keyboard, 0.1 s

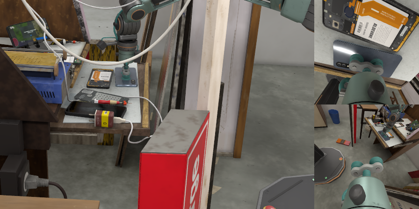R 335 427 1948, -43 57 -70, -89 -39 23, 40. L -72 668 1634, -1 100 0, -8 0 100, 0. Camera 671, 2 42 91, 100 -5 0

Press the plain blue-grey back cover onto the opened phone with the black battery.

L> r2 z40
